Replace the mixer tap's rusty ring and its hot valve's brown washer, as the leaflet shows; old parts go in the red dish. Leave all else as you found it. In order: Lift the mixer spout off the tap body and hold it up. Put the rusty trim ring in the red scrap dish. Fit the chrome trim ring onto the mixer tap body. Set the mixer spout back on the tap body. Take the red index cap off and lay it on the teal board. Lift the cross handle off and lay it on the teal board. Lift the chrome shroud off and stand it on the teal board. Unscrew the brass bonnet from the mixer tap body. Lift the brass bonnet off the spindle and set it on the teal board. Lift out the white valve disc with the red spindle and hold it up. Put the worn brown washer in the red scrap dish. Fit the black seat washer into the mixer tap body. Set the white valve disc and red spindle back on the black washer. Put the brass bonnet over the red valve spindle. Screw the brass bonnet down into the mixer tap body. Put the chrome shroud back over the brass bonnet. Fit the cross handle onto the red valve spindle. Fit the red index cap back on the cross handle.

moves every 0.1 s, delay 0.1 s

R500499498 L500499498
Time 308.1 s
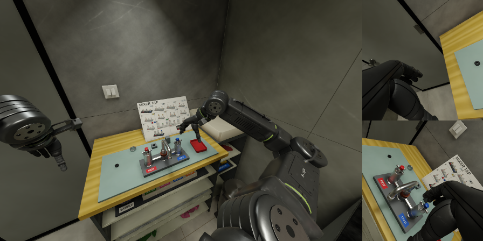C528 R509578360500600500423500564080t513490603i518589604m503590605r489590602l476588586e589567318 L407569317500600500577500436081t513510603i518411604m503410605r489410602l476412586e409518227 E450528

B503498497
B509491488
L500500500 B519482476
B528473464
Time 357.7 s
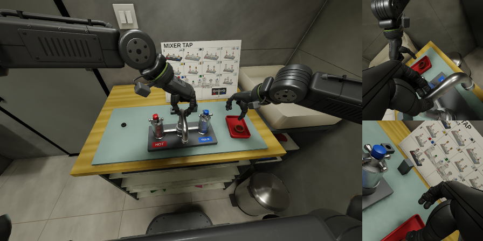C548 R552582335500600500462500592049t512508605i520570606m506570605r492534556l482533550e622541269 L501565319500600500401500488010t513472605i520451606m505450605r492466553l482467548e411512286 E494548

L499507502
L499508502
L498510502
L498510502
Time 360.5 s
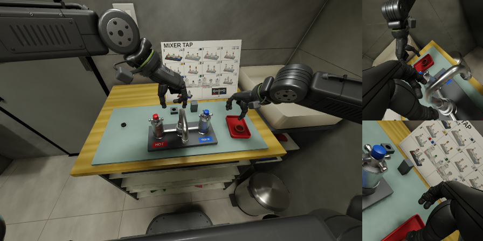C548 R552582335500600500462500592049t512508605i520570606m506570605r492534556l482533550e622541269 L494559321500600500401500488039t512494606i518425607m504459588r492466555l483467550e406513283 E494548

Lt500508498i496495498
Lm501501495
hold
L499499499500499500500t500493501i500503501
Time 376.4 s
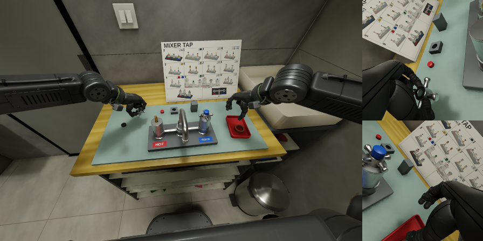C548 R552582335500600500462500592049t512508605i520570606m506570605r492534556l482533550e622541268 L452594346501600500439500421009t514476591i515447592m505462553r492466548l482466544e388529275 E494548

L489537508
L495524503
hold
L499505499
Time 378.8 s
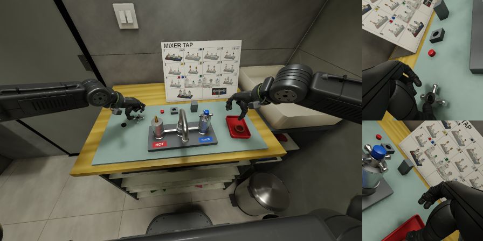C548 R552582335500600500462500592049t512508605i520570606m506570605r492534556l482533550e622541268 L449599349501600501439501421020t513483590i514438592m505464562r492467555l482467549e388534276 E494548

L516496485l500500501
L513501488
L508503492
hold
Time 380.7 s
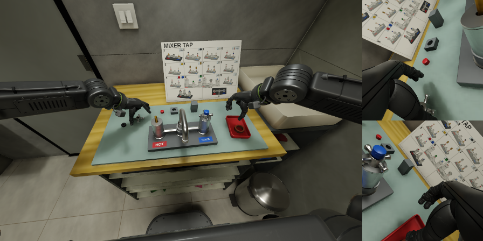C548 R552582335500600500462500592049t512508605i520570606m506570605r492534556l482533550e622541269 L454597344501600500439501421081t513509603i520414605m505411605r492467556l482467550e388531276 E494548

L518483484t500492500m500512500
L527475476t500495500i500502499m500505500
L534469469i500503500m500505500e510477499
L538466466t500493500m500502500
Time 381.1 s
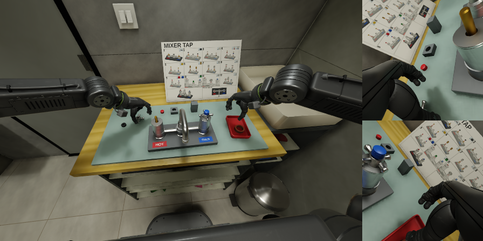C548 R552582335500600500462500592049t512508605i520570606m506570605r492534556l482533550e622541268 L459593340501600500439501421059t513496604i520424605m505424605r492467556l482467550e389528275 E494548

L539466466t500499500i500502500
L538468467i500501500m500502500
L531474472i500501500
L523482478m500501500
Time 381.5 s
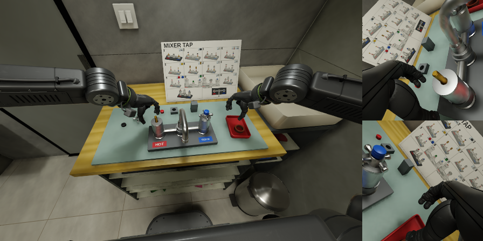C548 R552582335500600500462500592049t512508605i520570606m506570605r492534556l482533550e622541269 L471582330500600501439501421054t513493604i520426605m505426605r492467556l482467550e393520275 E494548

L513490486
L506495493
hold
hold
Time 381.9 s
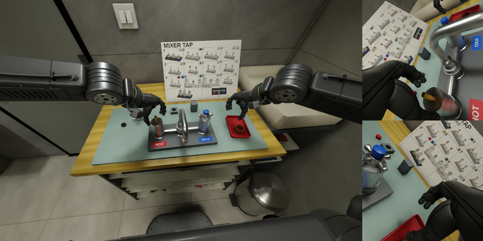C548 R552582335500600500462500592049t512508605i520570606m506570605r492534556l482533550e622541269 L477578325500600501439501421054t513494604i520427605m505427605r492467556l482467550e395516275 E494548

hold
L500509499
L500518498499500501500e502503506
L499522498
L499518499
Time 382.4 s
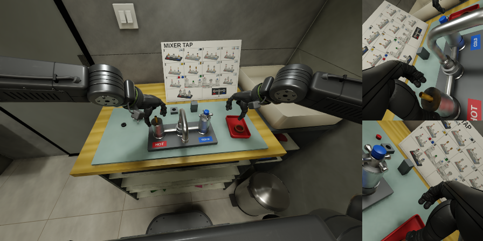C548 R552582335500600500462500592049t512508605i520570606m506570605r492534556l482533550e622541269 L477580325500600500439500421054t513494604i520427605m505427605r492467556l482467550e396517276 E494548

L499511499
hold
hold
Lt500497500i500503500m500503500
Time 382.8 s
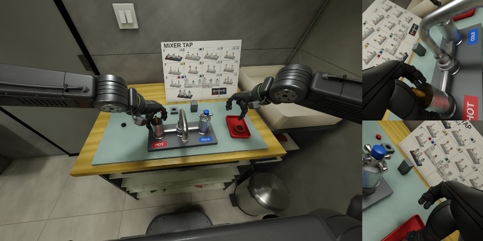C548 R552582335500600500462500592049t512508605i520570606m506570605r492534556l482533550e622541269 L477585324500600499439499421054t513494604i520427605m505427605r492467556l482467550e396518278 E494548

L500500499t500495500i500505500m500505500
hold
Lt500495500i500505500m500505500
Lt500496500i500505500m500505500
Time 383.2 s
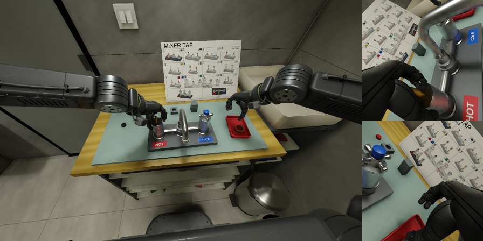C548 R552582335500600500462500592049t512508605i520570606m506570605r492534556l482533550e622541269 L477585324500600499439499421046t513490604i520432605m505432605r492467556l482467550e396518278 E494548

Lt500496500i500505500m500505500
Lt500496500i500505500m500505500
Lt500501500i500505500m500501500
Lt500496500i500501500m500502500
Lt501489498i500503499m500504498r500500498l500500499
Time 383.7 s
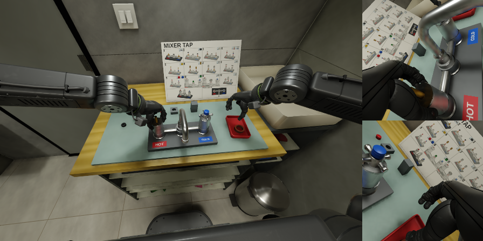C548 R552582335500600500462500592049t512508605i520570606m506570605r492534556l482533550e622541269 L477585325500600499439499421039t513488605i520437606m505436606r492467556l482467550e396518278 E494548

Lt501483497i499505499m500507498l501500498
Li499506499r500500497
L499498499t501485498i499509499m500509498l501500498
L499491499r500500498l500500498
L499482499r500500498l500500498
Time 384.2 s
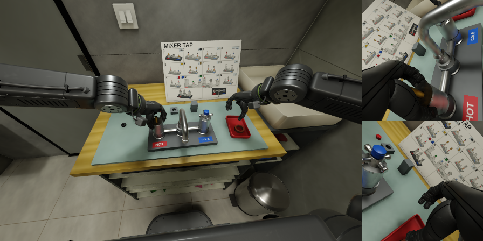C548 R552582335500600500462500592049t512508605i520570606m506570605r492534556l482533550e622541269 L477585324500600499439499421036t513486604i520437605m505436605r492467553l483467548e396518278 E494548

L500470499t501484497m500508498r500500498l500500498
L500460499
L500454499i499507499r500500498l500499498e500484487
L499452498500501500500e500484486
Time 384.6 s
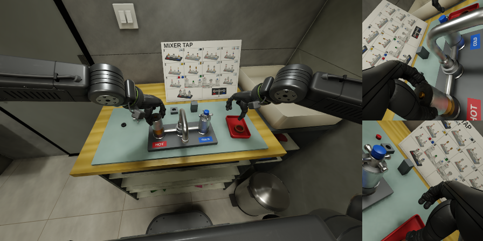C548 R552582335500600500462500592049t512508605i520570606m506570605r492534556l482533550e622541269 L477577325500600499439499421036t513486605i520438606m505437605r492467551l482467546e396515276 E494548

L496457497501503500500e497489486
L491465496500505500500r500499498l500499499e492497487
L478483493500507500500e481509484
L466501489500510499500e470522479
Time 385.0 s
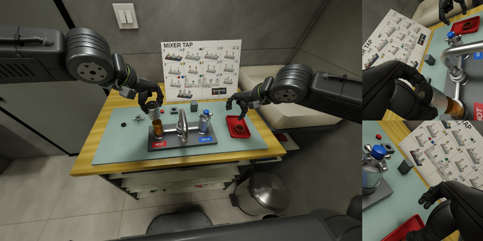C548 R552582335500600500462500592049t512508605i520570606m506570605r492534556l482533550e622541269 L476563324499600500437500423036t513486605i520437606m505437605r492467549l482466544e395511271 E494548

L455520486500513499500
L450533484500515500500r499499499l500499499
L449543483500516500500
L451548483500516500500
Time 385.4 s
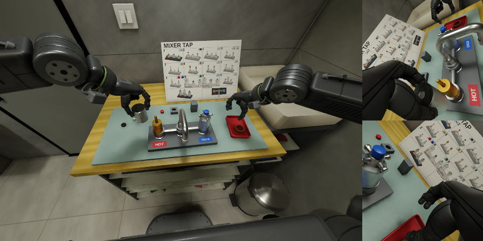C548 R552582335500600500462500592049t512508605i520570606m506570605r492534556l482533550e622541269 L464567321500600500427500431036t513486605i520437606m505437605r492466548l482465543e384521263 E494548

L454552484500517500500
L458552486500516501500
L466550488500515501500e488528480
L476545491500512501500
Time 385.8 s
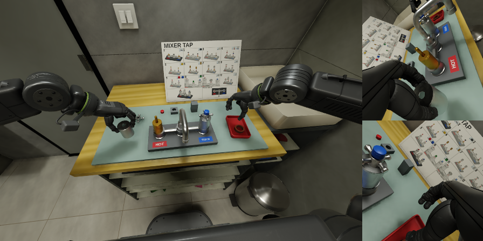C548 R552582335500600500462500592049t512508605i520570606m506570605r492534556l482533550e622541269 L449583316501600500416501446036t513486605i520437606m505437605r491465547l482465543e375536253 E494548

L486533495
L494522497
L498511498
hold
